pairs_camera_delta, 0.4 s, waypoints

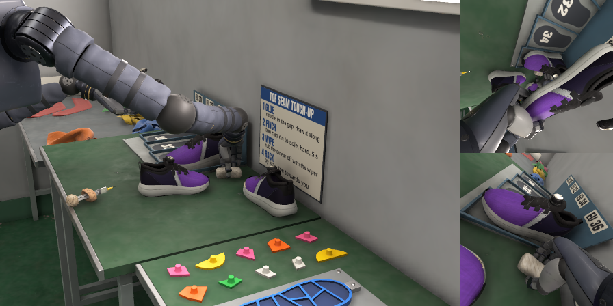R -10 54 1667, 4 94 34, -18 -33 93, 38, tips 16 19 125, 20 73 126, 4 72 125, -13 72 121, -28 69 109. L -278 -179 1633, 93 -28 -23, -33 -92 -19, 20, tips 15 -28 124, 21 -65 125, 5 -62 125, -12 -57 120, -28 -88 110. Base. Camera 1504, 0 -94 -34

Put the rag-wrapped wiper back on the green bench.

R: position x=+0 y=+0 z=+0 grip=+16 thumb thumb_x=-1 thumb_y=-7 thumb_z=+0 index index_x=+0 index_y=+9 index_z=+0 middle middle_x=+0 middle_y=+9 middle_z=+0 ring ring_x=+0 ring_y=+10 ring_z=+0 little little_x=+0 little_y=+15 little_z=+0 | L: position x=+0 y=+0 z=+0 rotation rx=+0.3 ry=+0.0 rz=-0.1 grip=-15 thumb thumb_x=-2 thumb_y=-26 thumb_z=-9 index index_x=+0 index_y=+17 index_z=-6 middle middle_x=+1 middle_y=+12 middle_z=-6 ring ring_x=+1 ring_y=+2 ring_z=-1 little little_x=+0 little_y=+0 little_z=+0 | base forward=+0 left=+0 turn_left=+0.0
